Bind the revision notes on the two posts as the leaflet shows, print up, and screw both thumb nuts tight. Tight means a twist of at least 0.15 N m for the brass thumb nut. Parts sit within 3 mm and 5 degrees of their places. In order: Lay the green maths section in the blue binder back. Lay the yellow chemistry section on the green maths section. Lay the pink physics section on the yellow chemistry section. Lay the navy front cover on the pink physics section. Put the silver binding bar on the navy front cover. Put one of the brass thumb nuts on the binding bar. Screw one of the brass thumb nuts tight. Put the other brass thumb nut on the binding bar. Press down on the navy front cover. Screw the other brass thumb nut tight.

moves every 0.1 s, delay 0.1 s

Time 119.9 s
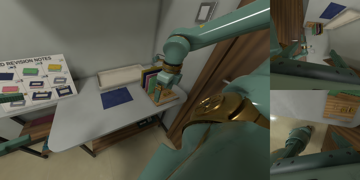C542 R536574329501600500569499573110e598491308 L436544284566536566439473575110e392572193 E454542

hold
R500498500 L501498499
R501493500e504500502 L501493499e499489496
R501487499e507497504 L501486499e500479493
R501481498e506489504 L501480499e502473492
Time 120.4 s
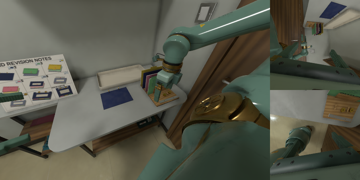C542 R536573330501600500569499573110e599493308 L436544284566536566439473575110e392572193 E454542

R501478498e504484502 L501477498e502471493
R501475500e504482500 L500474499e502470495
R500475500500500501500e504482500 L500475500e503472496
R500477500e503482502 L501477500501500501500e504474496
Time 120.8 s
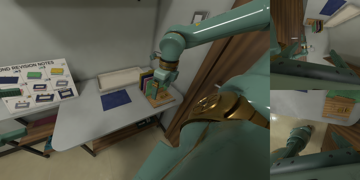C542 R533572333501600500569499573110e597495312 L433542287566536566439473575110e389568193 E454542

R500479499e502481503 L501479499e504475495
R500479499e501481503 L500479499500500500500e504475495
R500478500e502481502 L499479500e504474496
R501478500e501481502 L500478500e504474496
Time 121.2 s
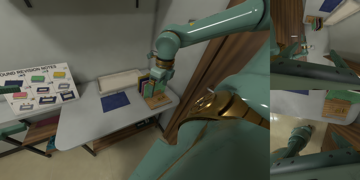C542 R529572335500600500569500573110e595497316 L430542289565536566440472575110e388566195 E454542

R501479500e501480502 L501478500e504474496
R500479500e500480502 L500478500e504474497
R500479500e500480502 L500479500e503475497
R500479499e501481502 L500480500e503476497
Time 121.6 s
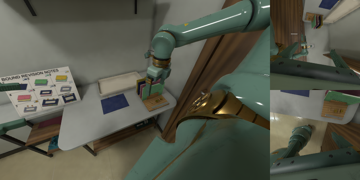C542 R527573338500600500569500573110e593498320 L427542292565536566440472575110e386565196 E454542

R500479499e500480502 L500479499e503476497
R500479500e500480502 L500479499e503476497
R500479500e500480502 L499479500e503475497
R500478500e500479502 L499479501e503475497
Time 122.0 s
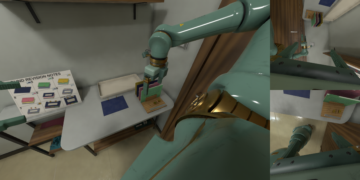C542 R524573340500600500569500573110e591498322 L425543294565536566440472575110e386564197 E454542

R500481500e499479503 L500481500e503475497
R500486500e498482504 L500486500e503479496
R500491500500500499500e498489503 L500492500e501486497
Re499496501 L500497500499500499500
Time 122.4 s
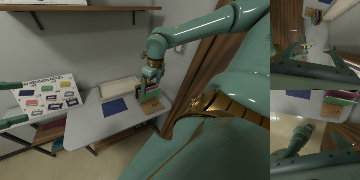C542 R522575342500600500569500573110e589499326 L423545297565536566440472575110e385563197 E454542

hold
hold
hold
hold
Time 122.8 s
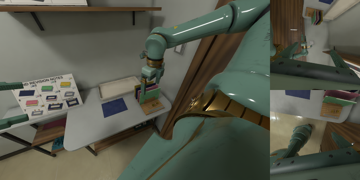C542 R522575342501600500569499573110e588498326 L423545297566536566439474575110e385561197 E454542

L500499500
L501498501501500499500
L503495501502500497500
L505490502503499495500e500500500
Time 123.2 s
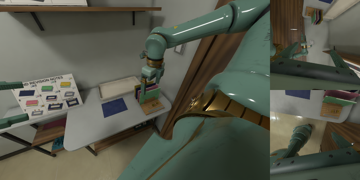C542 R522575342501600500569499573110e588498326 L423545297566535566439474575110e385562197 E454542

L507486504504499492500e500499499
L509481505505499489500e501502500
L510477505506499485500e501504501
L510473506507498482500e501505500
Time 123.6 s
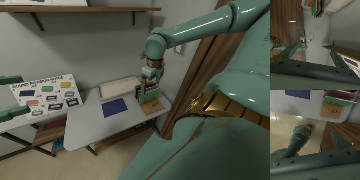C542 R522575342501600500569499573110e588498326 L426538299569522569435477572110e385562197 E454542

L508469506507497479500e502506501
L504465506507496476500e503507501
L500463507507495472500e503507501
L494463507505495469500e503508501
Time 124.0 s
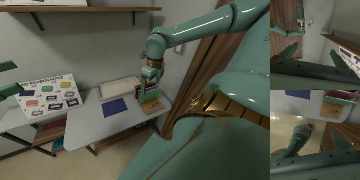C542 R522575342501600500569499573110e588498326 L428525302568492573426493567110e386564198 E454542

L487465508503494466500e503509502
L479468509501492464500e504509502
L472475510499491462500e504510502
L466483511497491460500e504510502
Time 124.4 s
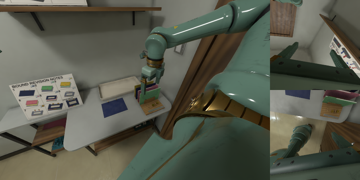C542 R522575342501600500569499573110e588498326 L422511305548460578425528560110e387567198 E454542

L461496513493490458500
L459509514490489458500
L460522514487489459500
L463535514484489460500e505510502
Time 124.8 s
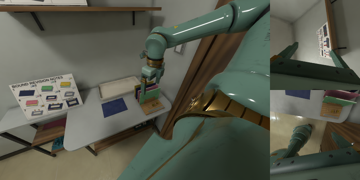C542 R522575342501600500569499573110e588498326 L405511311508452587449574545110e389570199 E454542

L468547512481489462500e506510502
R500500500 L476558508478490464500e506510502
L484564504476490467500e505509502
L493568499474491471500e504508502
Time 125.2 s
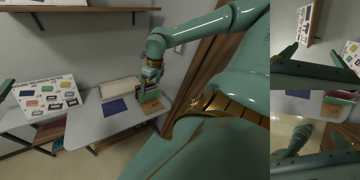C542 R522575342501600500569499573110e588498326 L393533315476484596493599515110e391574199 E454542

L500568493474492475500e504507502
L505569487473493477500e505508502
L508570484472494477500e506510503
L508575482472494475500e509513504
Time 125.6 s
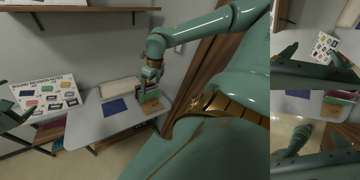C542 R522575342501600500569499573110e588498326 L393562312468530590531593479110e393578200 E454542

L507581482472492472500e514519505
L508584483473491469500e518523506
L512581483476491467500e521525506
L517573482479491468500e521524505
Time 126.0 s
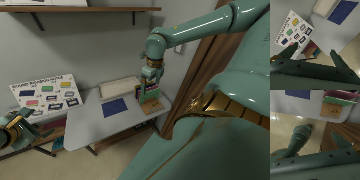C542 R522575342501600500569499573110e588498326 L397597304483573567568558455110e399586202 E454542

L520561481482492472500e520520503
L520549483485493477500e517516502
L517537486488495482500e514512502
L515526489491497487500e511509502
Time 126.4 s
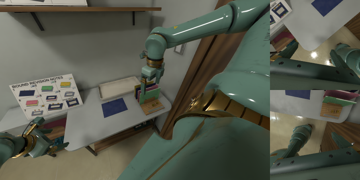C542 R522575342501600500569499573110e588498326 L406622297509588546588515455110e407595203 E454542

L509515493494498492500e507506501
L505507496497499496500
hold
hold
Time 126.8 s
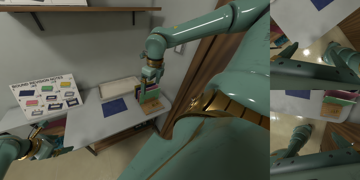C542 R522575342501600500569499573110e588498326 L409627294517590540590502456110e410598203 E454542

hold
B501501499
B504502496
B507504491
B511506486
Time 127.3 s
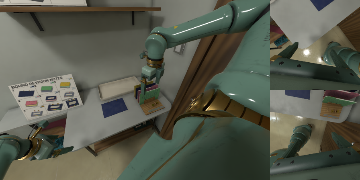C542 R522575342501600500569499573110e588498326 L409627294517590540590502456110e411598203 E454542

B514508482
B518510478
B521512474
B524514470
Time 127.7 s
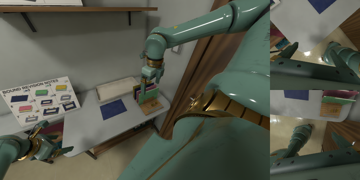C542 R522575342501600500569499573110e588498326 L409627294517590540590502456110e412598202 E454542

B526515467
B528516465
B530517463
B532517461
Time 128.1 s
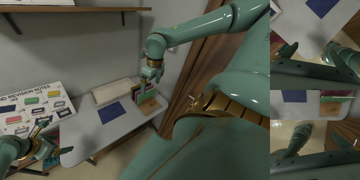C542 R522575342501600500569499573110e589498327 L409627294517590540590502456110e412598201 E454542

B533518460
B533518459
B533518459
B532518460
